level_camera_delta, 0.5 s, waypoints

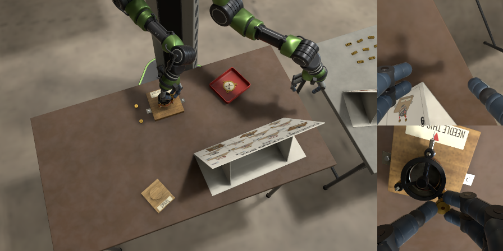R -84 1227 675, 0 100 0, 77 0 64, 6, tips 0 -12 145, 12 12 147, -12 11 147. L 476 1196 687, 0 100 0, 96 0 -26, 64, tips 0 41 145, 12 -40 147, -12 -41 147. Base. Camera 1341, -1 92 40, 100 1 0

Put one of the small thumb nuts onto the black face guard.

R500510500500500500494t500507498i500494498m500494498 L500500500500500500501t500500500i500500500m500500500 B500500500
